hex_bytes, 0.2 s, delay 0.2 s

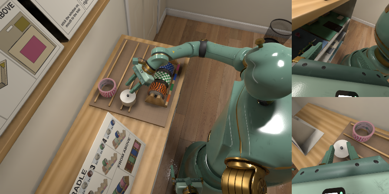R -87 833 547, -67 66 -34, -45 1 89, 40. L 172 1027 206, -4 47 88, 100 4 2, 110. Camera 1823, -1 86 51, 100 1 0

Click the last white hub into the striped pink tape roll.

76F7F58F3800800800B37800800800800800800000
